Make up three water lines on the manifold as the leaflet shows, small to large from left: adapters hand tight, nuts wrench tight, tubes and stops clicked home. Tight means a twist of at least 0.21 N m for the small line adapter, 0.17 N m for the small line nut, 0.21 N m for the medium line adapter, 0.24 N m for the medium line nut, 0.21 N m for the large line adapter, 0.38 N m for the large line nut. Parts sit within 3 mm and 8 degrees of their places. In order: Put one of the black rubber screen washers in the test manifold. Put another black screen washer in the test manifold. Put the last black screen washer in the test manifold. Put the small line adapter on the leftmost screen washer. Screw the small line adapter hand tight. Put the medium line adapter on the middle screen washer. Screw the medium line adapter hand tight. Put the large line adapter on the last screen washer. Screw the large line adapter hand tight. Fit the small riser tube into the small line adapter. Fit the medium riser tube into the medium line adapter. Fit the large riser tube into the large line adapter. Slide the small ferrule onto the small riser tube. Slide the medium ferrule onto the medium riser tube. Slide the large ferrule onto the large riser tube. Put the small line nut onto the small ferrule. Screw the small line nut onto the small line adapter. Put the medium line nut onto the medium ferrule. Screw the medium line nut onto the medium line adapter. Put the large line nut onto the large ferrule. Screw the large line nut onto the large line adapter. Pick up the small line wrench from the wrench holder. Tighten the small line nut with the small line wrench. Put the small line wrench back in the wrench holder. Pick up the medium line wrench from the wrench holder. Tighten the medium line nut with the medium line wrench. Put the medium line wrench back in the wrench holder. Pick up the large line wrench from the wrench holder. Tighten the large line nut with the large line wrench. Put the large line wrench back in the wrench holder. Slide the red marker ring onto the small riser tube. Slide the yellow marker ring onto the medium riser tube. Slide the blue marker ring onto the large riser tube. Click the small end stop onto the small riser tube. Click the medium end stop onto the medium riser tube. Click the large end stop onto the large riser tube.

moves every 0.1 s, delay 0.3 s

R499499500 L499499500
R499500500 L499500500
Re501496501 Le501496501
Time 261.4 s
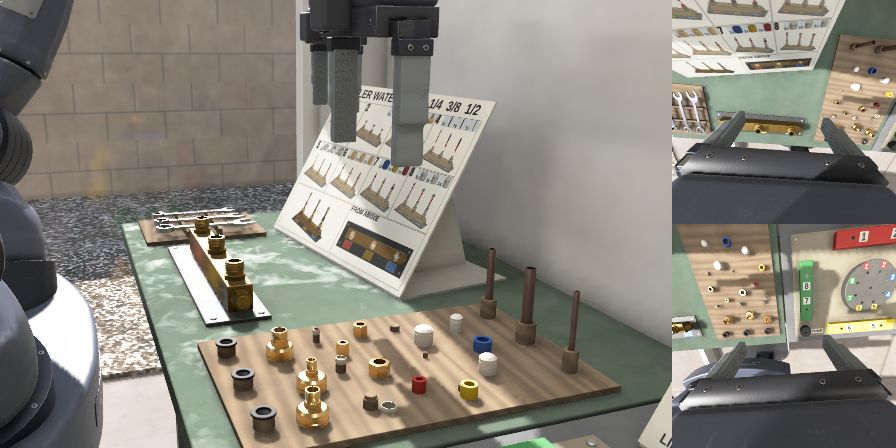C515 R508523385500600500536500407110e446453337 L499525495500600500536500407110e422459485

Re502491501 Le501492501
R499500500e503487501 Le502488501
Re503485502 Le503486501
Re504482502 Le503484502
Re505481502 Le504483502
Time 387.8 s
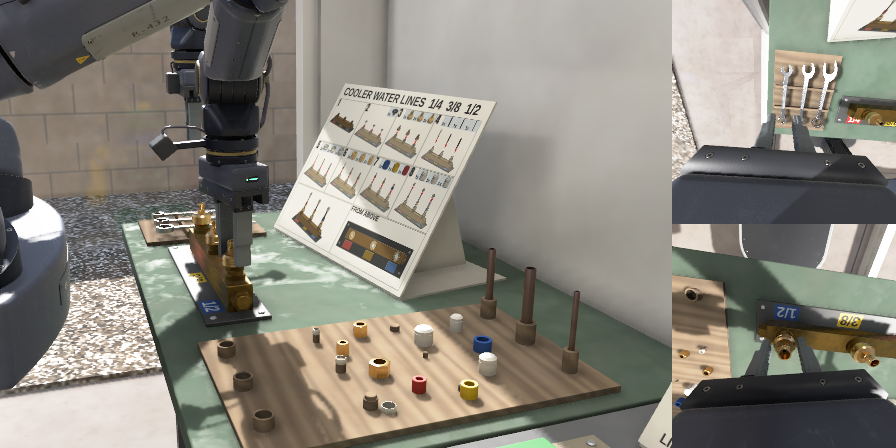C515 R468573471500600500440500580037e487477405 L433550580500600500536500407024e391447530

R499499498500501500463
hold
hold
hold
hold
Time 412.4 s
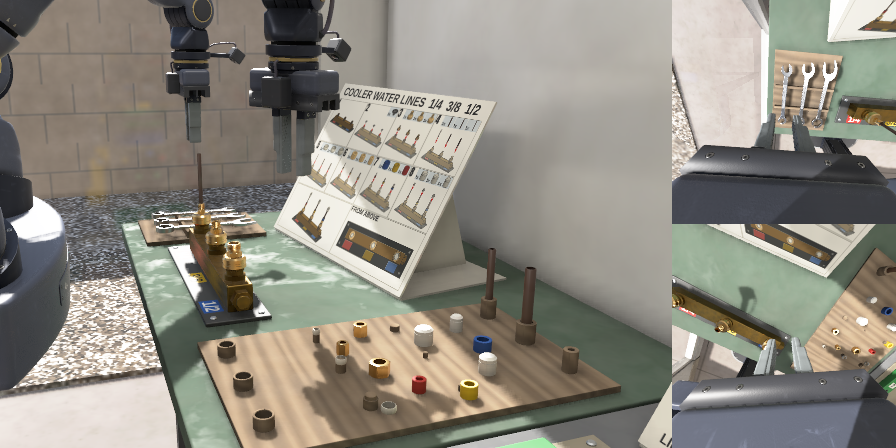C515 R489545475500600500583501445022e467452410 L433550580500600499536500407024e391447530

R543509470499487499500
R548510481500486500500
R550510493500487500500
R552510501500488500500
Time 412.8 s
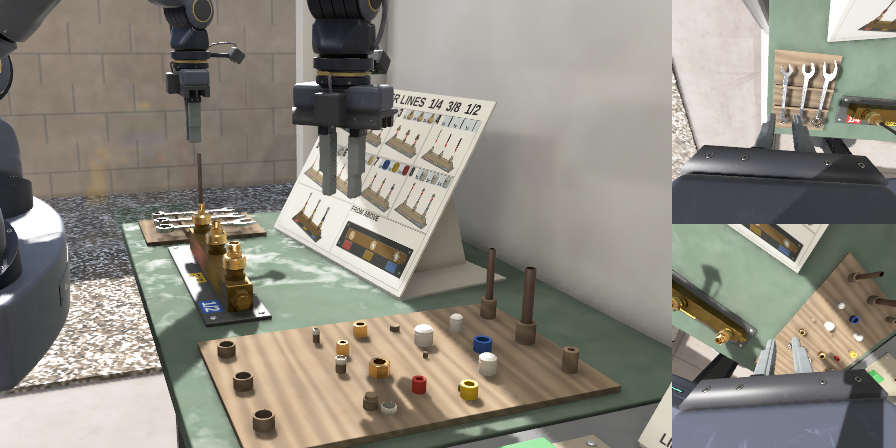C515 R505549459500600500592500461022e472454397 L433549580500600500536500407024e391447530

R552511507500488499500
R551511508500488499500
R550511508500489499500
R546513507500490499500
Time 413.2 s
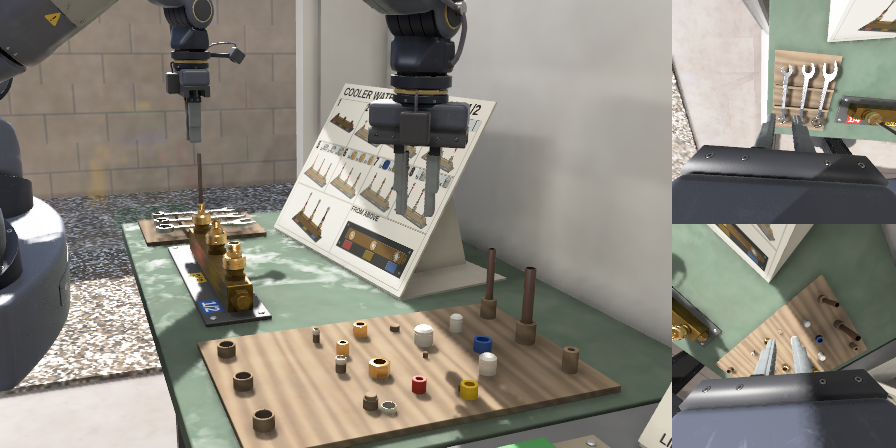C515 R527553457499600500598501479022e482465398 L433550580500600500536500407024e391447530

R529515504500493499500
R513515502
R503508500500499499500
R500503500
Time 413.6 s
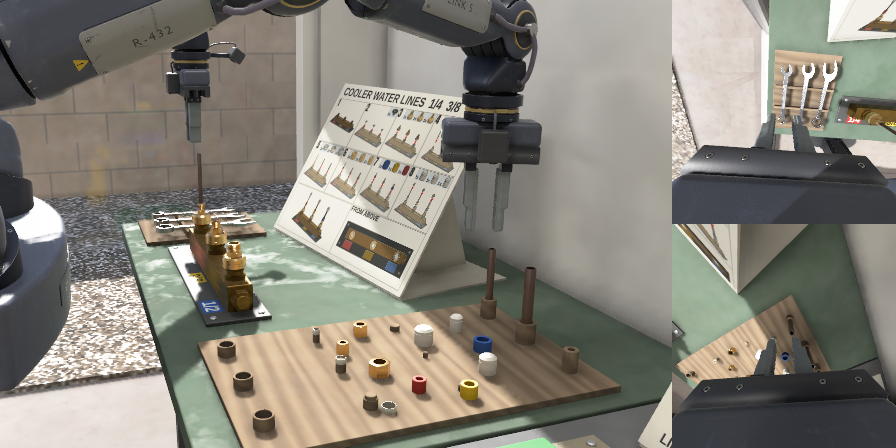C515 R547559461499600500600501495022e489483409 L433550580500600500536500407024e391447530

hold
hold
R499503499
R499507499
R499515499
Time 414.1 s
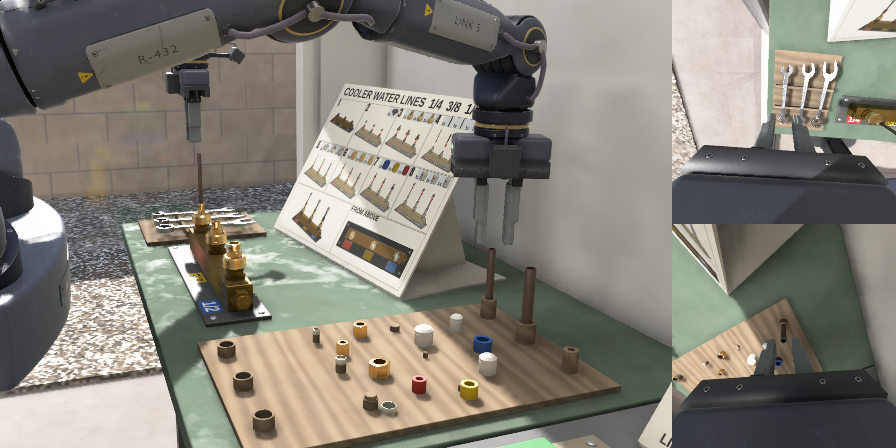C515 R549563461500600499600500496022e491488411 L433550580500600500536500407024e391447530

R499520500
R499523500
R499522499
R499517499
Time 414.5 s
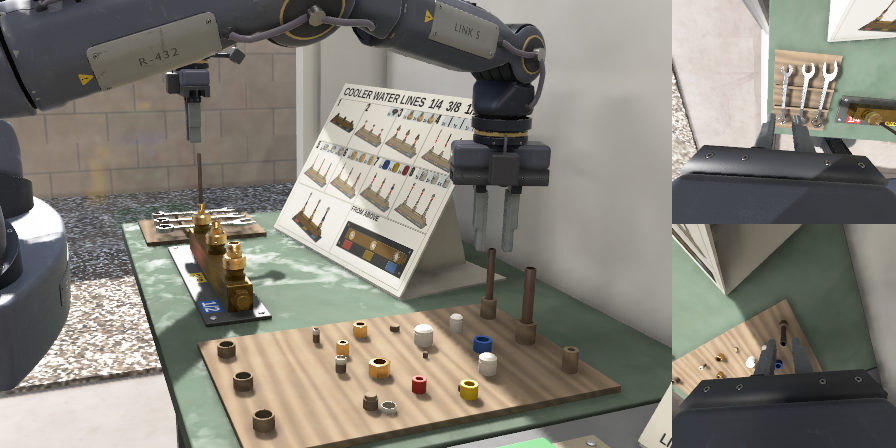C515 R549566461500600499600500496022e491490412 L433550580500600500536500407024e391447530

R499511499
hold
hold
R499499499
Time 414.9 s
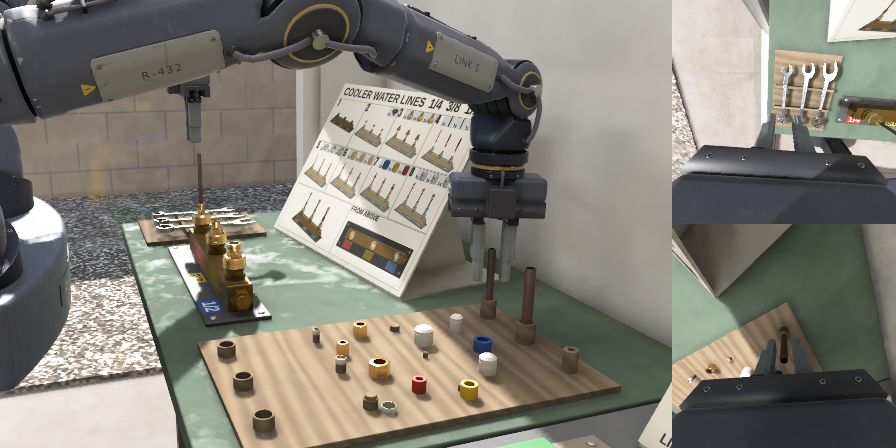C515 R549575461500600499600500496022e492494412 L433550580500600500536500407024e391447530

R499499499501500500478
hold
hold
hold
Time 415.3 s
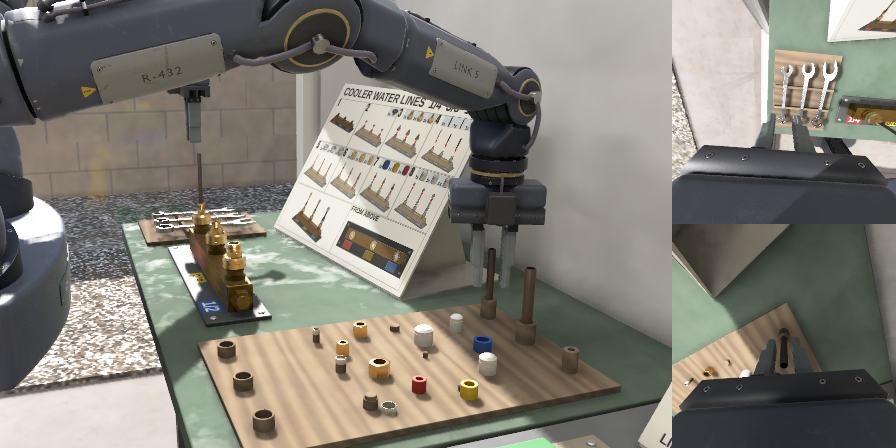C515 R549577461500600499600500496022e492495412 L433550580500600500536500407024e391447530

hold
hold
hold
hold
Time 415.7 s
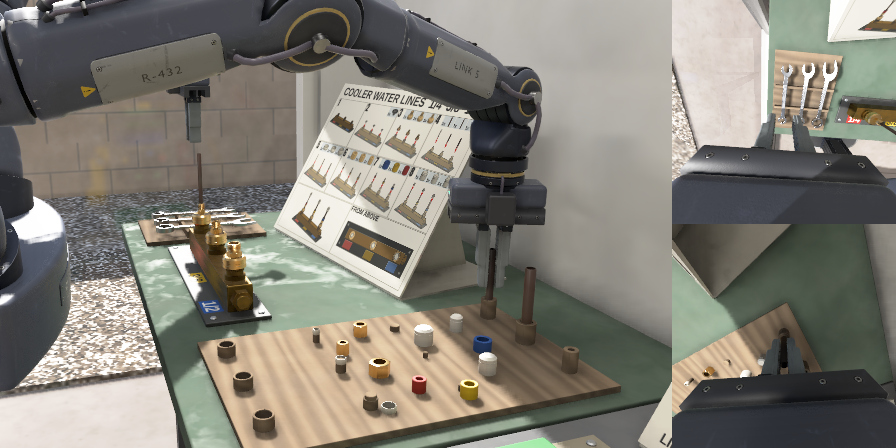C515 R549577461500600500600500496008e492495412 L433550580500600500536500407024e391447530

R499491499
R499480499
R497464499
R491455498e496476493
R475459495500501500500
R458471492500502500500
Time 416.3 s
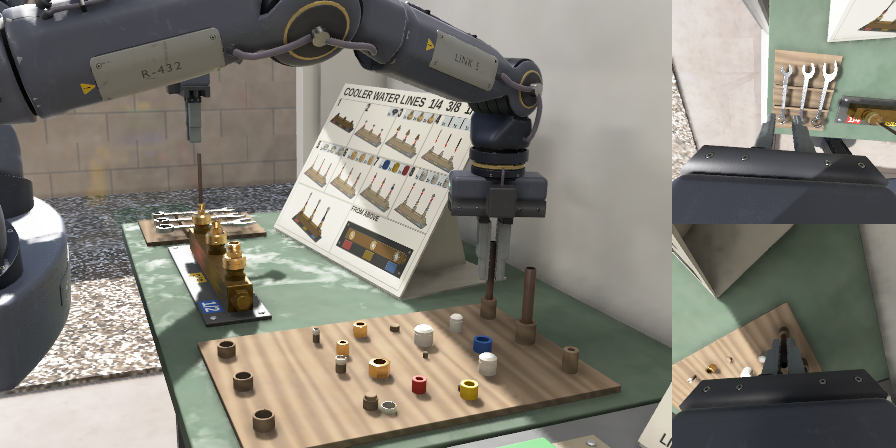C515 R549573461500600500600500496008e492493412 L433550580500600500536500407024e391447530

R448479490500503500500
R445483490500503501500
R445485490500503501500
R445485492500503501500
